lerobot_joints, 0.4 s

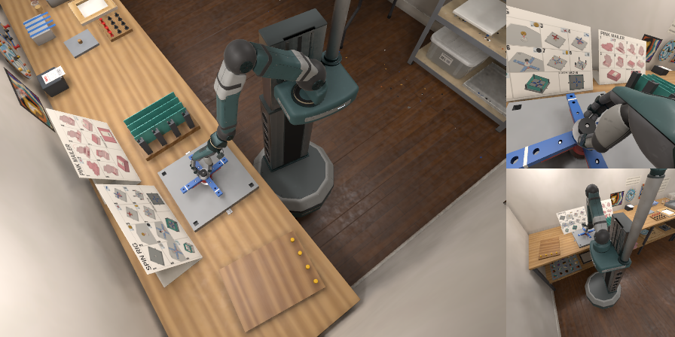R joints 89 44 125 -35 42, 105 -520 906, 41 -25 -88, -52 -86 0, 29, tips 11 24 124, 23 68 125, 7 69 125. Torso joints 720. Base. Camera 728 -453 2100, -41 10 -90, 40 91 -8
{"j1.pos": 88.8, "j2.pos": 43.7, "j3.pos": 125.4, "j4.pos": -34.7, "j5.pos": 42.0, "grip.pos": 31, "thumb_x.pos": 11.0, "thumb_y.pos": 23.8, "thumb_z.pos": 124.0, "index_x.pos": 23.1, "index_y.pos": 67.5, "index_z.pos": 124.6, "middle_x.pos": 6.7, "middle_y.pos": 68.7, "middle_z.pos": 124.6, "t1.pos": 719.7, "forward.pos": 0.0, "left.pos": 0.0, "turn_left.pos": 0.0}

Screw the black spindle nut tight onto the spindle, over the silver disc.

{"j1.pos": 88.1, "j2.pos": 41.9, "j3.pos": 121.4, "j4.pos": -23.0, "j5.pos": 23.5, "grip.pos": 48, "thumb_x.pos": 14.6, "thumb_y.pos": 17.0, "thumb_z.pos": 124.0, "index_x.pos": 23.2, "index_y.pos": 75.9, "index_z.pos": 124.6, "middle_x.pos": 6.6, "middle_y.pos": 79.9, "middle_z.pos": 124.8, "t1.pos": 719.6, "forward.pos": 0.0, "left.pos": 0.0, "turn_left.pos": 0.0}
